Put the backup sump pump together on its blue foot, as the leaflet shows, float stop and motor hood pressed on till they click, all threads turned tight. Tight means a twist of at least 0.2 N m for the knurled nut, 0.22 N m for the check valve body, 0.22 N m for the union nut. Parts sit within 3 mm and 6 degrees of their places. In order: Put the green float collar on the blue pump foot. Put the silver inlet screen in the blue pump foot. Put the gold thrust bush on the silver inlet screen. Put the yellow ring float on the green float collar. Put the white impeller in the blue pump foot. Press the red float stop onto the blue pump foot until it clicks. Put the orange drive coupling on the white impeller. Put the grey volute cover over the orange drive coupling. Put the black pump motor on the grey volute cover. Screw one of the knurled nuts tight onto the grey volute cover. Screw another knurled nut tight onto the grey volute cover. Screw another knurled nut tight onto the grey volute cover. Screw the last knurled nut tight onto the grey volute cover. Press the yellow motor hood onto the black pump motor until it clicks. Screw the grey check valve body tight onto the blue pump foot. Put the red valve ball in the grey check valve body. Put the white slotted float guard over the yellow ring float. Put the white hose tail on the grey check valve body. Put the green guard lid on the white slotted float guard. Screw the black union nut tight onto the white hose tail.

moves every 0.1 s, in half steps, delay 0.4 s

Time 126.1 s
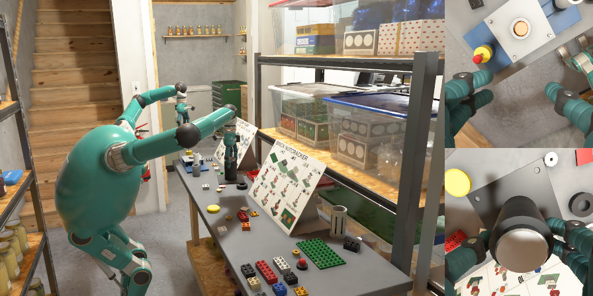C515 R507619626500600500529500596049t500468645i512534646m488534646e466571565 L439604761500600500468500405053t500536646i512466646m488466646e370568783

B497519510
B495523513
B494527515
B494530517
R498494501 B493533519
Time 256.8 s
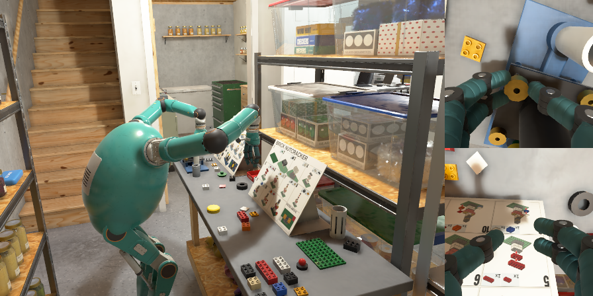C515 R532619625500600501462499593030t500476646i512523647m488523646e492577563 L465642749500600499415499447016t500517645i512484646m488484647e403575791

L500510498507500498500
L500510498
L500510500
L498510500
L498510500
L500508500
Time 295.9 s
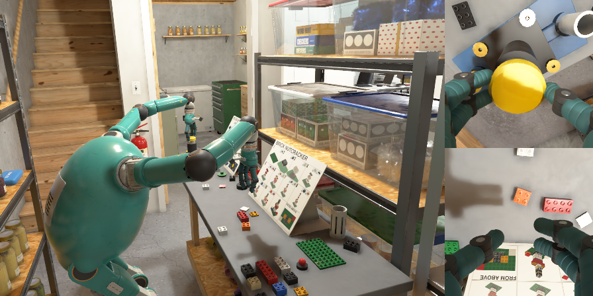C515 R523619555500600501462499593030t500476646i512523647m488523646e483576493 L450620757500600500470500405048t500533645i512467646m488467646e384574723

L500508500e497494497
L500508500e498498500
L500508500
L500508500
L500510500
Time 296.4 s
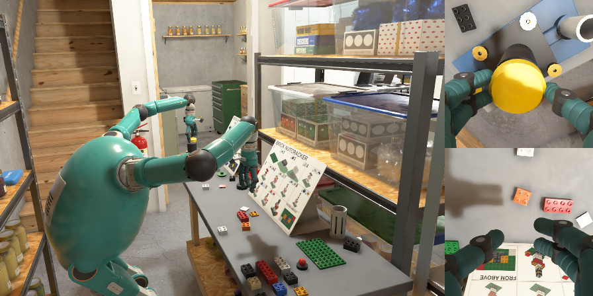C515 R523619555500600501462500593030t500476646i512523647m488523646e483577493 L451622756500600501470501405048t500533645i512467646m488467646e384575723

L500508500
L500500500
hold
hold
hold
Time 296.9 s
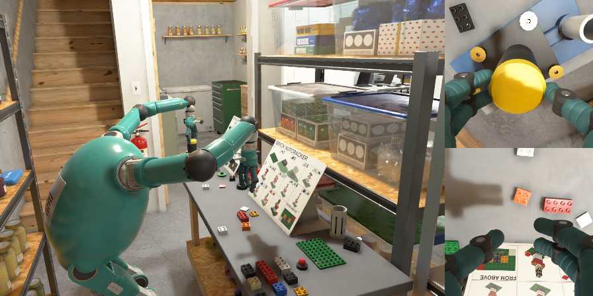C515 R523619555500600501462499593030t500476646i512523647m488523646e483577493 L451624756500600501470501405048t500533645i512467646m488467646e384575723

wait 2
L500506502
L500512502
L500516502
L500522502500500500500
L500524502
L500526502
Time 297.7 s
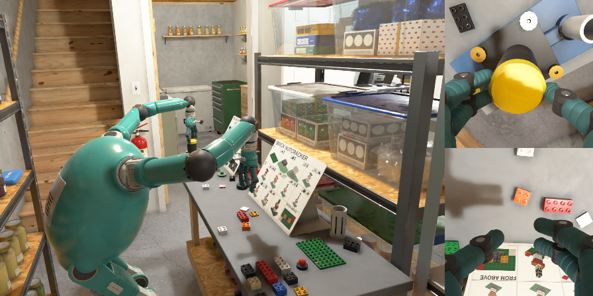C515 R523619555500600501462499593030t500476646i512523647m488523646e483577493 L451624756500600501470501405048t500533645i512467646m488467646e384575723

L500530502
L500530502
hold
L500526502
L500512502
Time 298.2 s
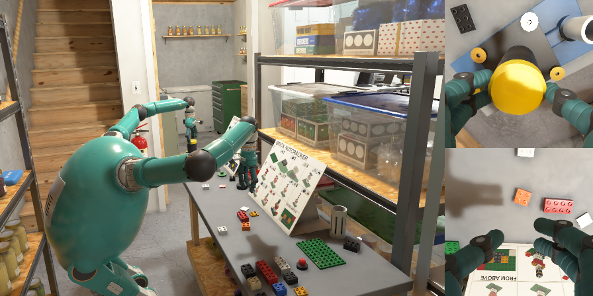C515 R523619554500600501462499593030t500476646i512523647m488523646e483577493 L451625756502600502470502405048t500532645i512467646m488467646e383575724

L500500502
L500498502
hold
hold
hold
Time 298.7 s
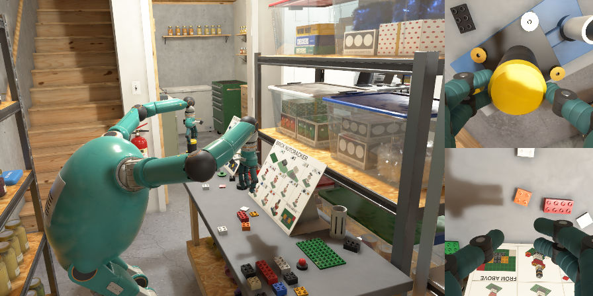C515 R523619554500600501462499593030t500476646i512523647m488523646e483577493 L451625756501600502470502405048t500532644i512467646m488467646e383575724

L500500500t500475492i500520495m500520495
Lt500491498i500507499m500507499
Lt500501500i500499500m500499500
Lt500502500i500498500m500498500
Lt500503500i500497500m500497500
Lt500503500i500496500m500496500
Lt500505500i500495500m500495500
Lm500497500
Li500498500
hold
R503502497 L500498500
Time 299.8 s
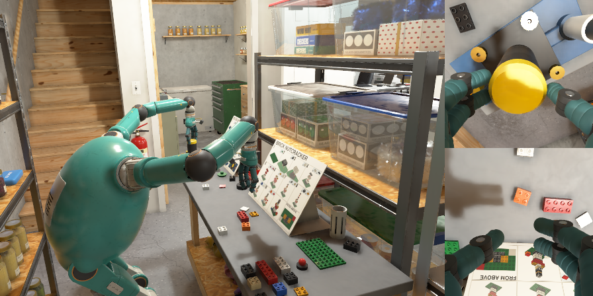C515 R523619555500600501462499593030t500476646i512523647m488523646e483577493 L451625756501600501470502405056t500537645i512464646m488464646e383575724

R514510479 L500486500500498500500
R528520455 L501470496500494500500
R542532432 L506458483500484500500t500500501
R550538418 L514454469500474500500
R553540412 L523468448500468500500
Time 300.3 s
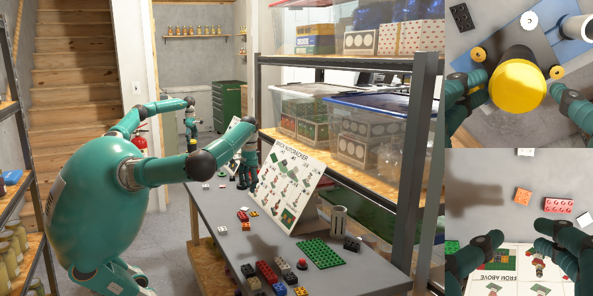C515 R523619554500600501462499593030t500476646i512523647m488523646e483577493 L451624756501600501470501405063t500541645i512461646m488461646e383575724

R553540412 L529486433500466500500
R553540412 L527498424500464502500
R555538415 L522504421498464501500e504484493
R555538413 L516506420498464500500e497486495
R553540414 L510506420498464500500
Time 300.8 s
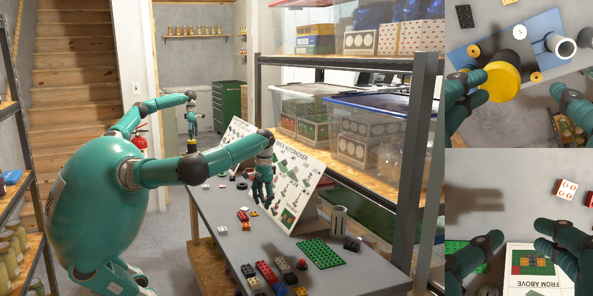C515 R536629534500600501462499593030t500476646i512523647m488523646e478578488 L455615748501600501491502400063t500541646i512461646m488461646e385571722

R553540412 L504510420498464500500
R554538417499500498500 L501514422498464500500
R548534425 L499530432498464500500
R540530438 L498550444498464500500
R530522454 L499568463498464500500
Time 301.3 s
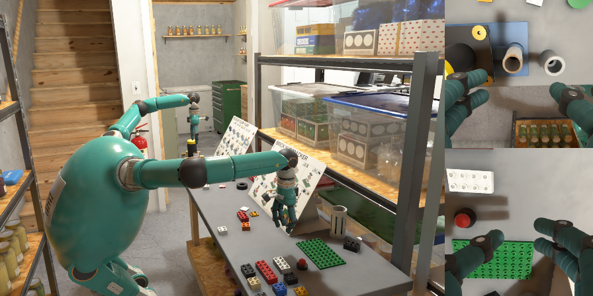C515 R550639510499600501462499593030t500476646i512523647m488523646e479580488 L460616726500600501524501403063t500541646i512461646m488461646e386568721

R520514470 L499574479498466500500e501512504
R510506486 L498570491500470500500
L499560498500474500500
L500548500
L500534500498496500500
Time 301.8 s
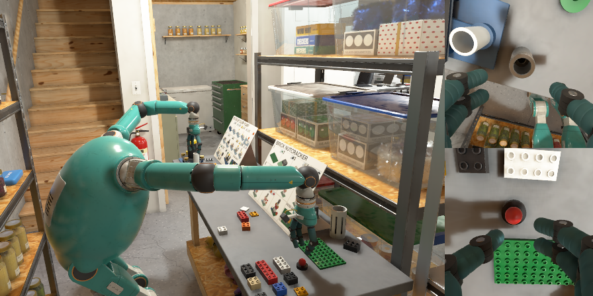C515 R561647493499600501462499593030t500476646i512523647m488523646e486586494 L460628711500600500555500417063t500541646i512461646m488461646e385570721

L500518500
hold
L500500502
hold
hold
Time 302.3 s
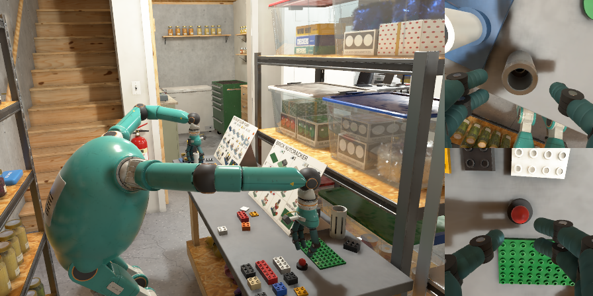C515 R562648492500600500462500593030t500476646i512523647m488523646e487587495 L459642710500600499567500426063t500541646i512461646m488461646e386574723

hold
L501508496t500495500i500505501m500505501
L504518493502500499500
L503528495t500495500i500505500m500505500
L500532498t500492499i500506499m500506499
L500530500t500499500i500501500m500501500
L500528498
L499520498t500502500
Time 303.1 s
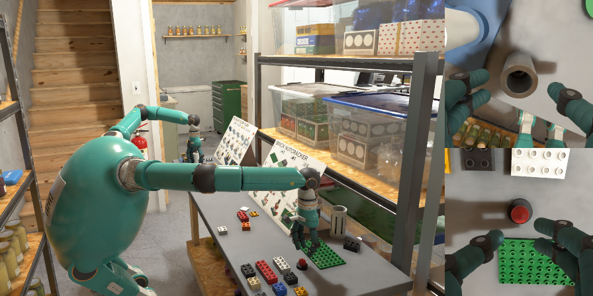C515 R562648492500600500462500593030t500476646i512523647m488523646e487587495 L460644710500600500567500426057t500538646i512464647m488464647e386575723

L500512500
L500506502
hold
hold
hold
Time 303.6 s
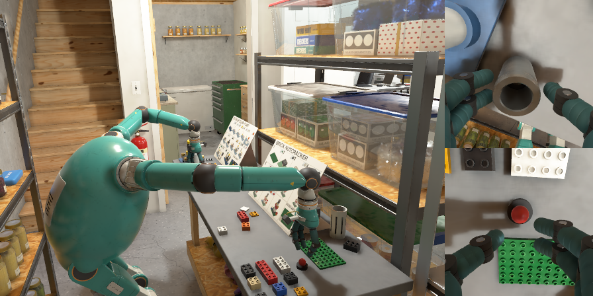C515 R562648492500600500462500593030t500476646i512523647m488523646e487587495 L460651709500600500567500426051t500535646i512466647m488467647e387577723

Lt500495500i500505500m500505500
hold
Lt500495500i500505500m500505500
Lt500495500i500506500m500506500
Lt500495500i500506500m500506500
Lt500495500i500506500m500506500
Lt500497499i500503499m500503499
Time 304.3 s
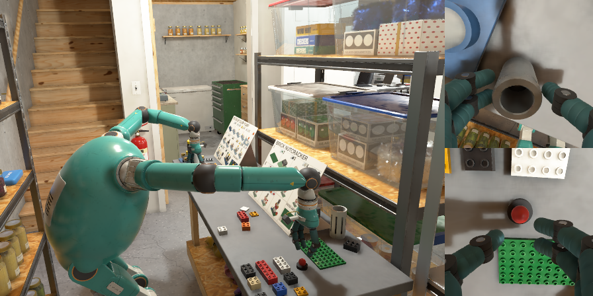C515 R562648492500600500462500593030t500476646i512523647m488523646e487587495 L460652709501600500567500426045t500531645i512469647m488469647e387578723

Lt500489496i500508497m500508497
Lt500482494i500513496m500514496
Lt500480493i500515495m500516495
L500492500t500480493
L500476500
L502452500500496500500i500515496
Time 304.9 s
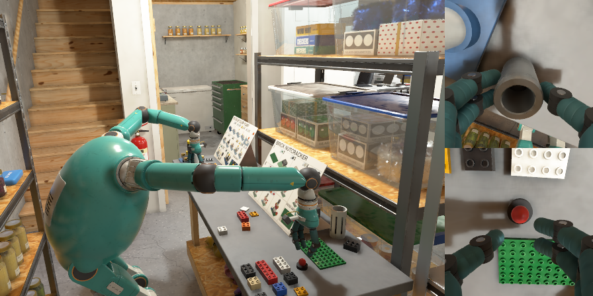C515 R562648492500600500462500593030t500476646i512523647m488523646e487587495 L460652710501600500567500426037t500528645i512474647m488474647e387578723

L502428499500490500500e498470491
L501412502500484500500e494466490
Re500492502 L499402512500482502500e492466490
L499410535500480502500
L499428562502480500500
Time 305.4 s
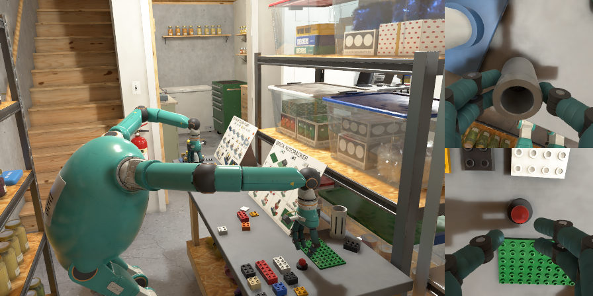C515 R562648492500600500462500593030t500476646i512523647m488523646e487587495 L460647710501600500568500427035t500526645i512475646m488474647e387576723

L497452576502482500500
L497474578500484500500
L497496561500488502500
L498510539
L500514516
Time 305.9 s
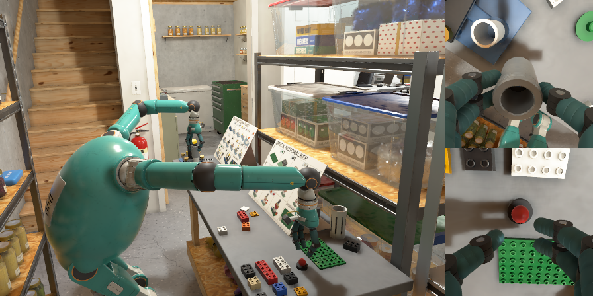C515 R562648492500600500462500593030t500476646i512523647m488523646e487586495 L460624717500600500579500439035t500526645i512475646m488474647e385568721

L500508506
hold
hold
hold
L500502498
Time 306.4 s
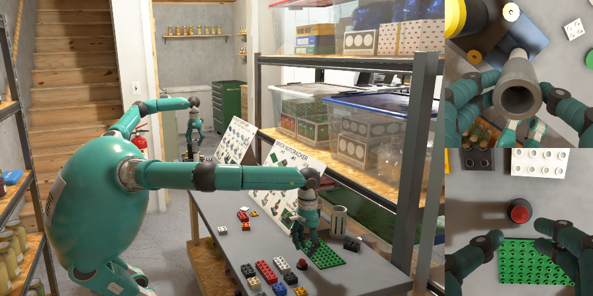C515 R562648492500600500462500593030t500476646i512523647m488523646e487586495 L459622731499600500584501446035t500526645i512475646m488474647e385570721

L500506498
L500510500
L500510500
L500510500
L500508500
L500508500
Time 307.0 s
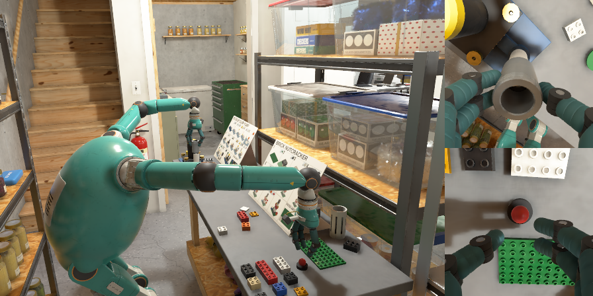C515 R562648492500600500462500593030t500476646i512523647m488523646e487586495 L459623731499600500584501446035t500526645i512475646m488474647e385570721

L500510500
L500510500
L500510500
L500508500
L500508500
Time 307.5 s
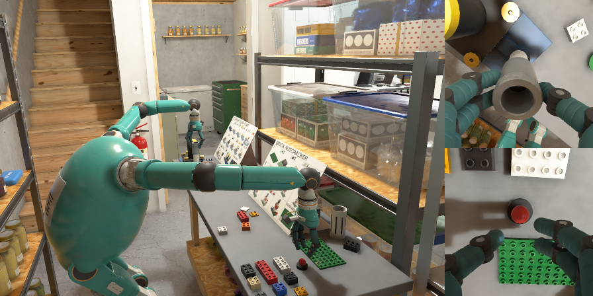C515 R562648492500600500462500593030t500476646i512523647m488523646e487586495 L459625731499600500584501446035t500526645i512475646m488474647e385571722

L500506500
L500500500
hold
hold
hold
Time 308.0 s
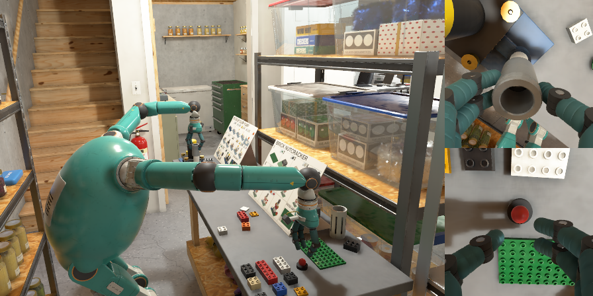C515 R562648492500600500462500593030t500476646i512523647m488523646e487586495 L459628731499600500584501446035t500526645i512474646m488474647e385572722

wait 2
L500500500500500498500
L500502500499508498500
L500502500499542498500
L500502500500580500500
L500502500500598500500
L502502500498602500500
L502502500498602500500e502502500
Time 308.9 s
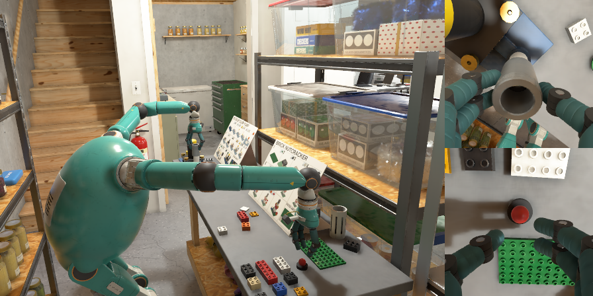C515 R562648492500600500462500593030t500476646i512523647m488523646e487586495 L459628731500600500583500444035t500526645i512474646m488474647e384572722

L502502500500600500500
L502502500500602500500
L502502500498602500500
L504500501498602500500
L504500501500602500500e502504500
